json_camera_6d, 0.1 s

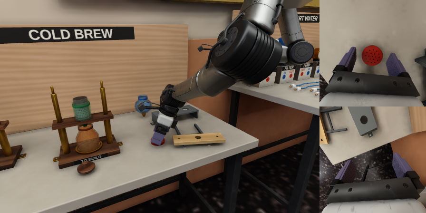R 267 -170 947, -30 92 25, -20 -32 93, 94. L -8 112 732, -36 87 34, 8 -34 94, 78. Camera 386, -3 -94 -34
{"right": {"position": [0.267, -0.170, 0.947], "rotation": [-0.931, -0.229, -0.284, -0.205, -0.316, 0.926], "gripper": 0.094}, "left": {"position": [-0.008, 0.112, 0.732], "rotation": [-0.930, -0.364, -0.049, 0.082, -0.336, 0.938], "gripper": 0.078}}

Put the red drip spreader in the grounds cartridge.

{"right": {"position": [0.266, -0.170, 0.947], "rotation": [-0.931, -0.230, -0.283, -0.204, -0.315, 0.927], "gripper": 0.094}, "left": {"position": [-0.013, 0.123, 0.736], "rotation": [-0.930, -0.365, -0.050, 0.082, -0.336, 0.938], "gripper": 0.078}}
